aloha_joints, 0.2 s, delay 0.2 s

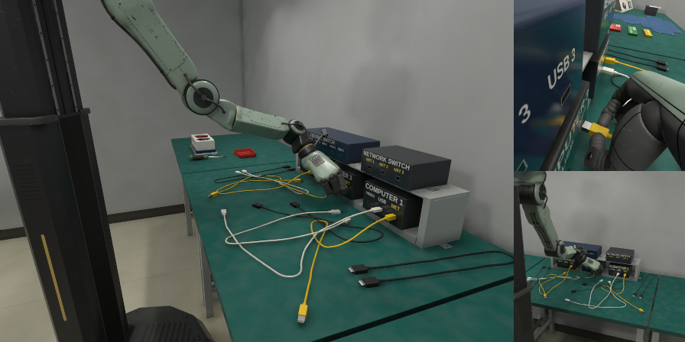R joints -17 27 47 -48 -63 126, 730 51 840, 45 6 -89, 15 -99 2, 1, tips 24 41 128, 24 69 130, 8 54 76, -14 52 67. Torso joints 794. Base. Camera 392 -838 1211, 6 95 -30, 100 -7 -2
[-0.297, 0.470, 0.819, -0.835, -1.096, 2.198, 0.01, 0.024, 0.041, 0.128, 0.024, 0.069, 0.130, 0.008, 0.054, 0.076, -0.014, 0.052, 0.067, 0.794, 0.000, 0.000, 0.000]

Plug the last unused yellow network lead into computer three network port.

[-0.297, 0.475, 0.813, -0.836, -1.092, 2.197, 0.00, 0.026, 0.059, 0.120, 0.027, 0.053, 0.120, 0.008, 0.054, 0.075, -0.014, 0.052, 0.067, 0.794, 0.000, 0.000, 0.000]
